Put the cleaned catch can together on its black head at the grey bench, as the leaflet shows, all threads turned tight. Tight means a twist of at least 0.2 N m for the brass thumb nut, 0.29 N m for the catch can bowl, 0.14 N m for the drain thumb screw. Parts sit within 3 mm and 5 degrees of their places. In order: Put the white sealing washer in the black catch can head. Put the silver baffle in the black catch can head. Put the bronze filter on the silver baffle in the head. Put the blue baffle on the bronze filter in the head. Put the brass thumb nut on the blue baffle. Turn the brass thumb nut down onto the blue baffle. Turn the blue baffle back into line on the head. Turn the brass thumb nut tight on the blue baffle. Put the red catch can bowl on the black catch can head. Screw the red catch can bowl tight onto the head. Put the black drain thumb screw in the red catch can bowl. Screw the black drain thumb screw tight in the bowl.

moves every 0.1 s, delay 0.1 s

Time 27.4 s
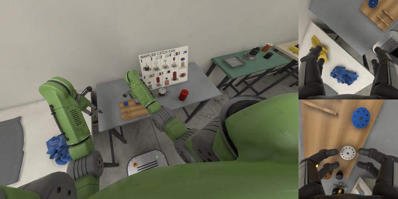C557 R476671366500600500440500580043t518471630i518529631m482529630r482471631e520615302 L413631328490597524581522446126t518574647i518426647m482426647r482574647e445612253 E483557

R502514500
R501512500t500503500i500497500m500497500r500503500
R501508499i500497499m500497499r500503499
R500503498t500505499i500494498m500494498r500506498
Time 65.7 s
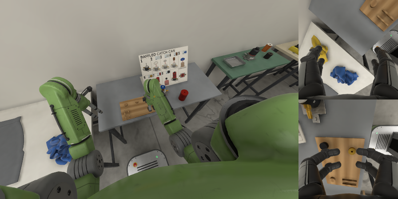C557 R502667351496600509538510408035t519475630i518526631m482526630r482474631e540617277 L413632328490597524581522446126t518574647i518426647m482426647r482574647e444612253 E483557

R490517490493488497500
R494512494497493499500
R497506497499497500500
R499502498500499500500
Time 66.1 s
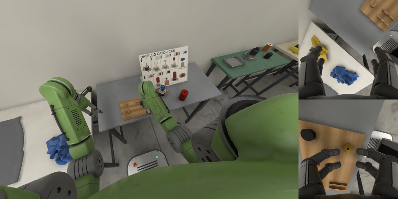C557 R498674347500600500553500415035t519475630i518526631m482526630r482474631e537616280 L413632328490597524581522446126t518574647i518426647m482426647r482574647e445612253 E483557

hold
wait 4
R501500500
hold
hold
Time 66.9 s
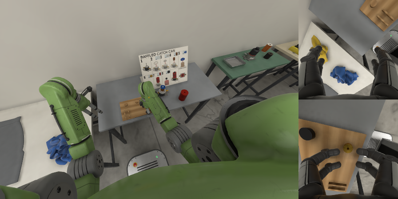C557 R498674347500600500553500415035t519475630i518526631m482526630r482474631e537617281 L413632328490597524581522446126t518574647i518426647m482426647r482574647e444612253 E483557

hold
R500505499e500499500
R500510499
R501511499
R501508500t500502500i500497500m500497500r500503500
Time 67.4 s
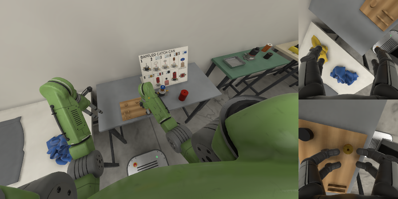C557 R498677347500600500553500415035t519475630i518526631m482526630r482474631e537617281 L413632328490597524581522446126t518574647i518426647m482426647r482574647e444613253 E483557

R500505500t500503500i500497499m500497499r500503499
Rt500506498i500493497m500493497r500507497
Rt500501500i500499499m500499500r500501499
Rt500502499i500495499m500496499r500504499
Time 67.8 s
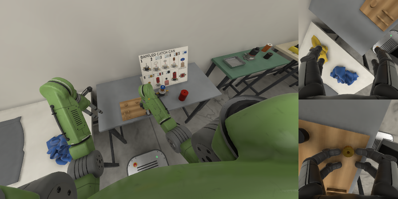C557 R498680347500600500553500415029t519477630i518523630m482523630r482477630e537618281 L413632328490597524581522446126t518574647i518426647m482426647r482574647e444613253 E483557

Rt500503499i500493498m500493498r500507498
Rt500502501i500497501m500497501r500503501
Rt500503502i500497502m500497502r500503502
Rt500498501i500502502m500498502r500502502
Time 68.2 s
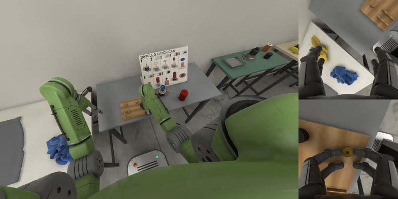C557 R498680347500600500553500415021t519480629i518517629m482517628r482483628e537618281 L413632328490597524581522446126t518574647i518426647m482426647r482574647e444613253 E483557

R501500499t500500499i500498500m500499500r500501500
Rt500503497i500493496m500495497r500505497
Rt500509496i500487493m500489494r500511494
Rt500509497i500487494m500489495r500511495
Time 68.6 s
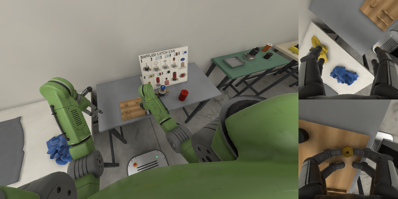C557 R498680347500600500553500415021t519480629i518517630m482516630r482484629e537618281 L413632328490597524581522446126t518574647i518426647m482426647r482574647e444613253 E483557

Rt500509497
Rm500496499r500504499
hold
Rm500498500r500502500
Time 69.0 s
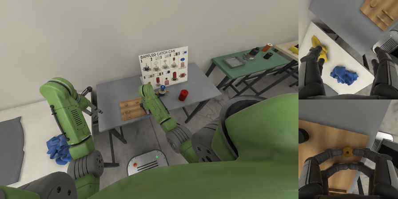C557 R498680347500600500553500415018t519482630i518516630m482507625r482493625e537618281 L413632328490597524581522446126t518574647i518426647m482426647r482574647e444613253 E483557

R500498500t500506498i500490496m500501501r500499501
R501491500500499501500t500504498i500492497m500502502r500498502
R504481500500496501500t500503499i500494498m500504502r500496502
R512471503500490500500i500495498m500504502r500496502
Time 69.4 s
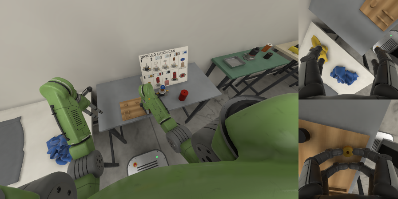C557 R498678347500600500553500415018t519482630i518517630m482507627r482493627e537618281 L413632328490597524581522446126t518574647i518426647m482426647r482574647e444613253 E483557

R520464509501482499500t500502499i500496499m500505502r500495502
R526461516503470500500i500497499e504487505
R529464521506461501500i500496499e505494504
R526473521511462500500t500504498i500494497m500499499r500501499e507504497 Le500499501
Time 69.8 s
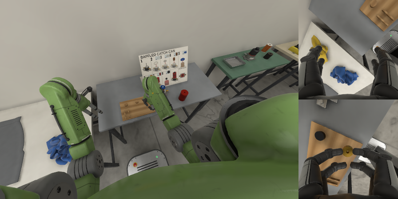C557 R505664351499600502574502433019t519482631i518517631m482512629r482488629e539612281 L413632328490597524581522446126t518574647i518426647m482426647r482574647e444613253 E483557

R522483518516467500500t500505498i500491496m500496498r500504498
R519488517518469499500t500506497i500490495m500495497r500505497
R520489520518468496500t500506497i500489495m500495498r500505498
R524488527509465492500
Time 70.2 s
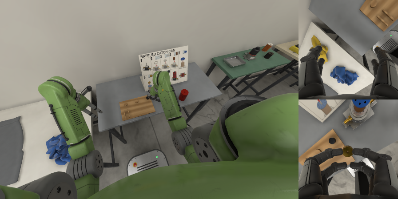C557 R515655361493598521597511480018t519482630i518517631m482510628r482490628e542613277 L413631328490597524581522446126t518574647i518426647m482426647r482574647e444611253 E483557

R527488533498462488500i500491495m500499500r500501500e496486538
R525490535489466488500i500492496m500501501r500499501e494480556
R521494533486474490500t499504498i500493497m500502501r500498501
R518498529487481494500i500494497m500503501r500497501
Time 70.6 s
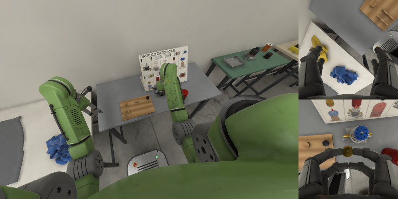C557 R525651374495598518595499531018t519482630i518516631m482508627r482492627e542609290 L413631328490597524581522446126t518574647i518426647m482426647r482574647e444612254 E483557

R516502523489486496500t500503499i500495498m500504502r500496502e500474542 Le500501500
R511505514493491498500t500503499i500496498
R506507507497494499500
R502507502i500494497
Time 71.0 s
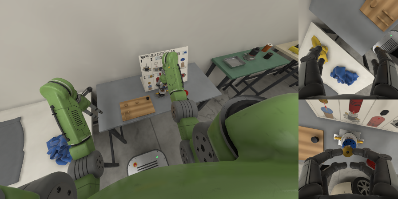C557 R532653383500600500586500551019t519482631i518517631m482511629r482489629e541600307 L413633327490597524581522446126t518574647i518426647m482426647r482574647e445613252 E483557

R500503501501499500500t500504498m500499499r500501499
Ri500493497
Rt500507497i500491496m500496498r500504498
Ri500490496m500495499r500505499
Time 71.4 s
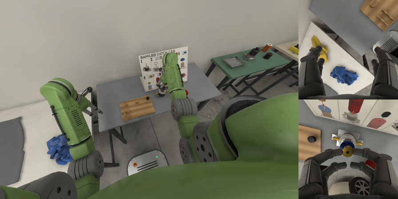C557 R532655385500600500584500554019t518482631i518517631m482511628r482489628e541601309 L413633328490597524581522446126t518574647i518426647m482426647r482574647e444613253 E483557

Rt500508497i500489496m500495499r500504499
Rt500507497i500490496m500498499
Rt500505498i500492497m500501501r500499501
R500499498t500504498i500493497m500503501r500497501
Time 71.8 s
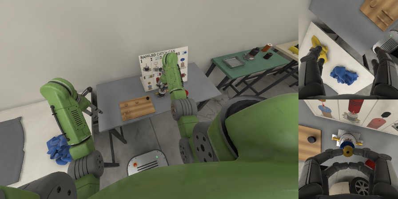C557 R532655385500600500584500554018t518483631i518517631m482507627r482493627e541601308 L413633328490597524581522446126t518574647i518426647m482426647r482574647e444613253 E483557

Ri500494498m500504502r500497502
Rt500503498i500495498r500496501
Rm500503501r500497501
Rt500503499i500496498m500502501
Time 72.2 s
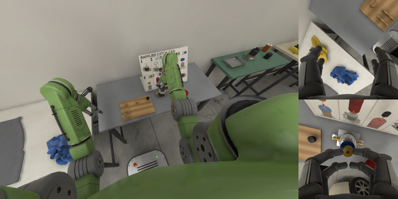C557 R532655385500600500584500553019t518482631i518517632m482510629r482490629e541601308 L413633328490597524581522446126t518574647i518426647m482426647r482574647e444613253 E483557

Rt500503499m500502501r500498501
Ri500495498r500499501
R500499498t500504498m500499500r500501500
R500500498i500493497
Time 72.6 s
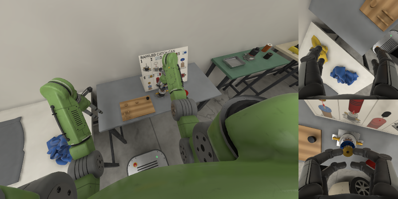C557 R532655385500600500584500553019t518482631i518517632m482512630r482487630e541601308 L413633328490597524581522446126t518574647i518426647m482426647r482574647e444613253 E483557

R500502498m500498499r500502499
R500504498
R500504499
R500504499
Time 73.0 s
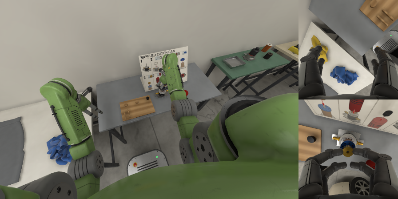C557 R532656384500600500585500553019t518482631i518517632m482511629r482489629e541601308 L413633328490597524581522446126t518574647i518426647m482426647r482574647e444613253 E483557

R500504499
R500504499
hold
R501501498
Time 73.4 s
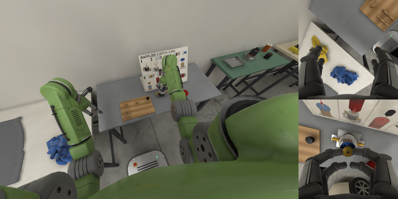C557 R532658384500600500584500554019t518482631i518517631m482511629r482489629e541602308 L413633328490597524581522446126t518574647i518426647m482426647r482574647e444613252 E483557

Rt500505498i500493497r500501499
Rm500499499
R500499499
Rr500501500
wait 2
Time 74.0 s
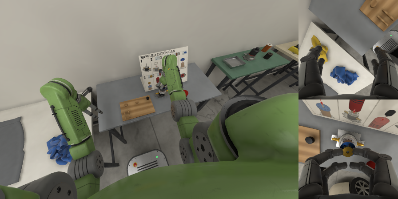C557 R532658385500600500584500553018t518482631i518517631m482510628r482490628e541602308 L413633328490597524581522446126t518574647i518426647m482426647r482574647e444613253 E483557

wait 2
R498500497500518500500
R495500495500538500500t500504498i499494498m500501501r500499501
R493500496500551500500i499494498r500498501
R492500498500557500500i499495498
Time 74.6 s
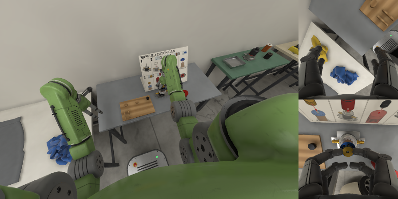C557 R531658384500600500596500529019t518482631i518517631m482510628r482490629e541604307 L413633328490597524581522446126t518574647i518426647m482426647r482574647e444613253 E483557

R491500499500561500500t500503498i499495498
R491500501500561500500i499495498m500501500
R493500503500561500500i499495498
R494500505500561501500t500504498i499494498
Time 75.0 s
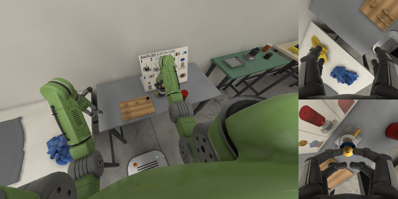C557 R527658384500600500584500446019t518482631i518517631m482511629r482489629e539608309 L413633328490597524581522446126t518574647i518426647m482426647r482574647e445613253 E483557

R496500507500561501500t500505498i499493497m500499499r500501499
R497499507500561500500t500506498i499493497m500498499r500502499
R499499508500561500500t500507498i499492497m500497499r500503499
R502500508500561500500t500507497i499492497
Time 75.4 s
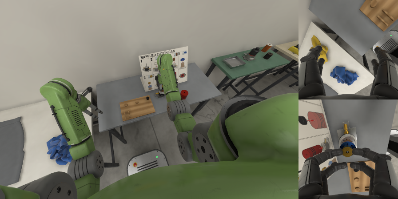C557 R525658387500600500511500401019t518481631i518516631m482511628r482489629e538611313 L413633328490597524581522446126t518574647i518426647m482426647r482574647e445613252 E483557

R504500507500561500500i499493497
R505500506500561500500t500506497i499494497m500501500r500499500
R507500504500562500500t500505498i499495498m500502501r500498501
R508500503500561500500t500504498i499496498m500503501r500497501
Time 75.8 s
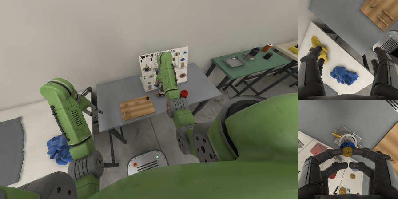C557 R526658391500600500429500429018t518482631i518516631m482509628r482491628e538613317 L413633328490597524581522446126t518574647i518426647m482426647r482574647e445613252 E483557

R509500501500561500500t500504499i499496499m500503502
R509500499501561500500i499496499r500498501
R509500497501561500500i499495498
R509500495500561500500t500505498i499495498m500499500
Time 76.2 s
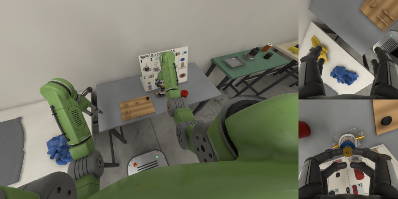C557 R530658393500600500401500511019t518482631i518517632m482512630r482489629e539615318 L413632327490597524581522446126t518574647i518426647m482426647r482574647e444613252 E483557

R508500493500561500500i499495498
R506500491500561500500i499494498r500501500
R504500490500561500500i499494497
R503500490500560500500i499494498
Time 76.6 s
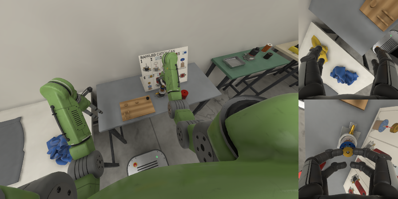C557 R533658391500600500447500585019t518482631i518517632m482511630r482488630e541619317 L413633328490597524581522446126t518574647i518426647m482426647r482574647e444613252 E483557

R501500490500554500500e501505495
R499500492500546500500t500503499i499496499e500502495
R499500494500528500500t500501500i500498500
Rt500499500i500501500m500501500r500499500
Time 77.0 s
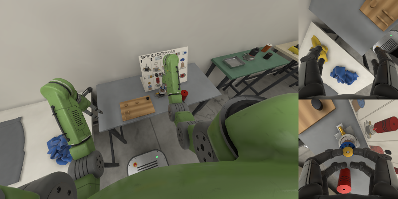C557 R534659387500600500523500597019t518482631i518517632m482511630r482489630e541622315 L413633328490597524581522446126t518574647i518426647m482426647r482574647e444613253 E483557

Rt500498500m500502500r500498500
Rt500497500i500501500m500503500r500497500
Rt500497500i500502500m500503500r500496500
Rt500495499i500505499m500508500r500492500
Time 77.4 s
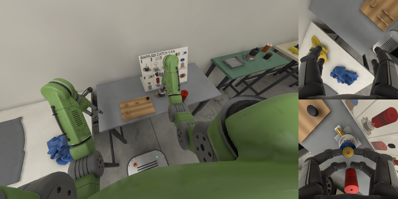C557 R534659387500600500532500595022t518481631i518519632m482512630r482488630e541622314 L413633328490597524581522446126t518574647i518426647m482426647r482574647e444613252 E483557

Rt500497500i500505499m500509501r500491501
Rt500499500i500503499
Ri500500499
hold
